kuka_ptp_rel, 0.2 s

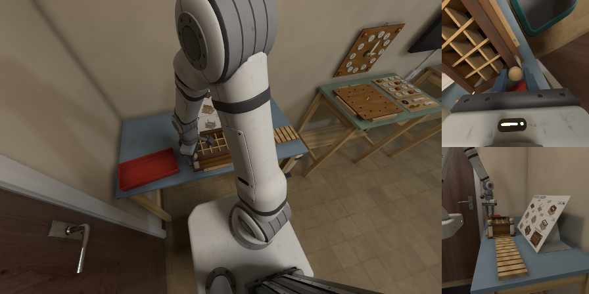R joints -25 19 135 0 27 141, 387 151 117, -1 0 -100, -89 45 1, 36. Torso joints 538. Base. Camera -7 132 738, 54 -15 -83, -26 -97 0

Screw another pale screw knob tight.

PTP_REL {A1 -0.09, A2 0.05, A3 -0.05, A4 -0.15, A5 -0.01, A6 -23.18}
